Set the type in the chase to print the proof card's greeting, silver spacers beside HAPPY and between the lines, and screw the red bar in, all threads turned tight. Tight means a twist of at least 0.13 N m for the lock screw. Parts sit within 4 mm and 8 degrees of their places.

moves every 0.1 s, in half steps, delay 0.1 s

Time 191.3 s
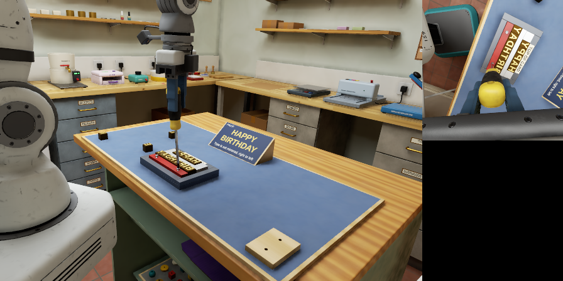C518 R482535421500600500535500594031e430425365

R500502500
hold
R500502500501508499500
R501502501501550499500
R504502504501596499500
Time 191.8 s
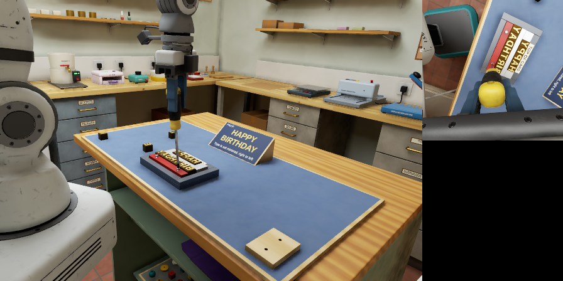C518 R482535421500600500540500592031e430425365

R507502504500618500500
R506502503500622500500
R506502500501624499500
R506502500501626499500
R506502500501626499500
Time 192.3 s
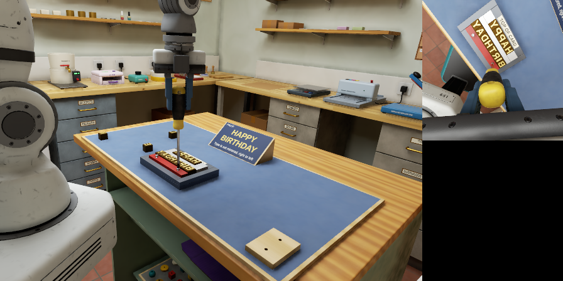C518 R483535421500600500597500522031e430425365

R507502499500624500500
R506502497501624499500
R504502496501624499500
R503502494501624499500
R501502496500624500500
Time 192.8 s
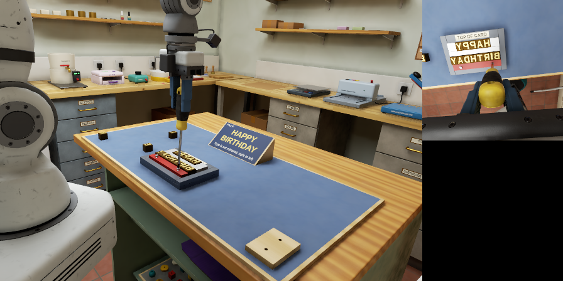C518 R485535421500600500554500416031e431425366

R501502496500624500500
R499502496501624499500
R499502496501624499500
R499502496501624499500
R497502497500624500500
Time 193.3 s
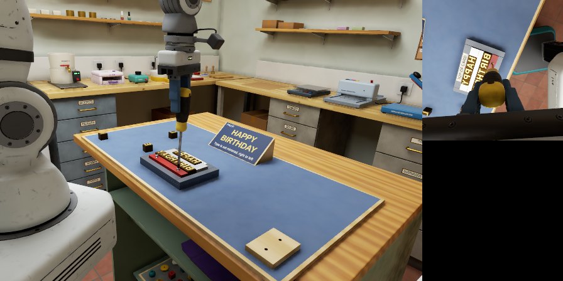C518 R484535419500600500449500414031e430425365

R497502497501624499500
R496502499501624499500
R496502499501624499500
R496502501501622499500
R496502501501614499500
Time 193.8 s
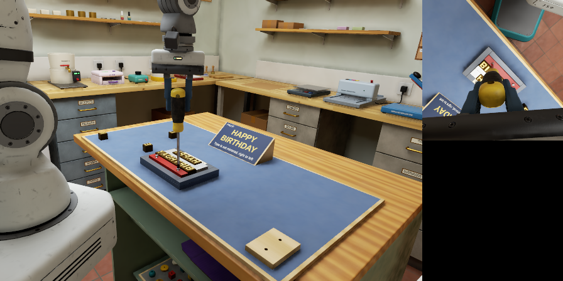C518 R483535419500600500400500507031e429425364

R497496503501574499500
R500488500500522500500
R503488500500458500500
R504494499500408500500
R504498499500382500500
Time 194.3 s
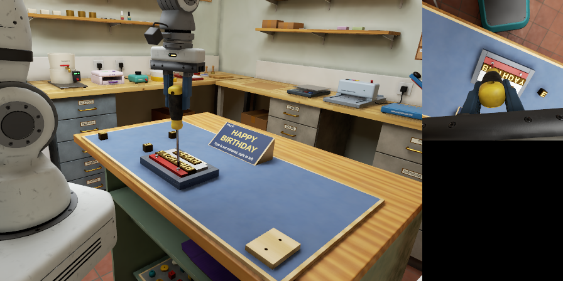C518 R483534419500600500407500537031e428425363

R506500500500378500500
R506500500500378500500
R504500501499378499500
R504498504499378499500
R504498504499378501500
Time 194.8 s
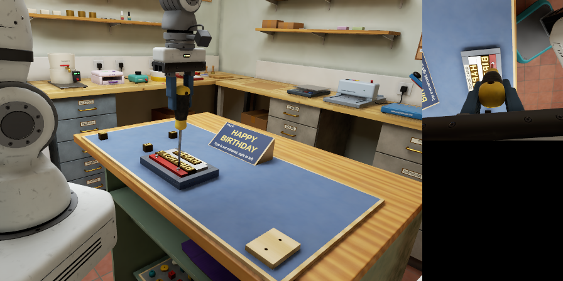C518 R484534419501600500432500427031e429425364

R503500503499378501500
R501500504500378500500
R499500504500378500500
R499498504499378499500
R499500504499378499500
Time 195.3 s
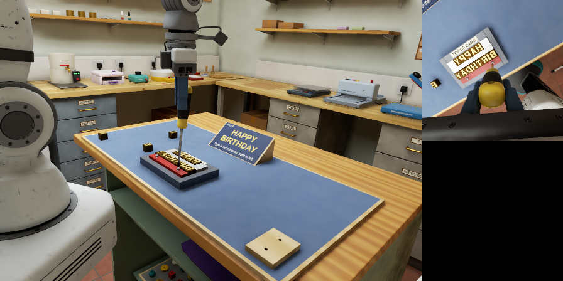C518 R485534420500600500534500406031e430425365

R497498506500378500500
R496500504499378501500
R496500504499376499500
R496500501499376499500
R494498500500378500500
